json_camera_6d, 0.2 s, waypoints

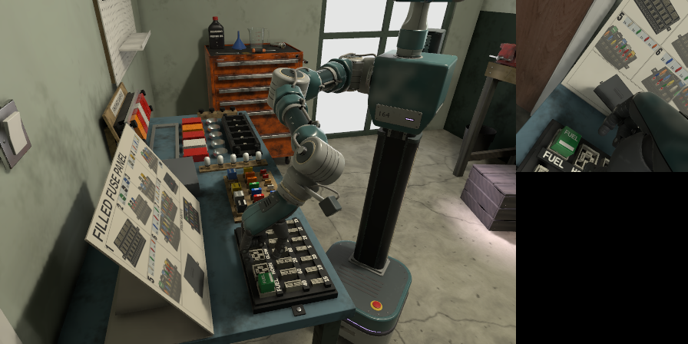R 9 168 640, -1 87 49, -97 10 -20, 22, tips 15 21 124, 15 73 125, 6 43 74, -10 40 66, -22 40 59. Camera 556, 0 -86 -51
{"arm": {"position": [0.009, 0.168, 0.640], "rotation": [0.230, 0.480, -0.847, -0.973, 0.105, -0.205], "gripper": 0.022, "thumb": [0.015, 0.021, 0.124], "index": [0.015, 0.073, 0.125], "middle": [0.006, 0.043, 0.074], "ring": [-0.010, 0.040, 0.066], "little": [-0.022, 0.040, 0.059]}}

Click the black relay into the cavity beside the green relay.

{"arm": {"position": [-0.002, 0.143, 0.682], "rotation": [0.229, 0.482, -0.846, -0.973, 0.109, -0.202], "gripper": 0.022, "thumb": [0.016, 0.021, 0.124], "index": [0.015, 0.072, 0.125], "middle": [0.006, 0.044, 0.074], "ring": [-0.010, 0.041, 0.065], "little": [-0.022, 0.040, 0.059]}}
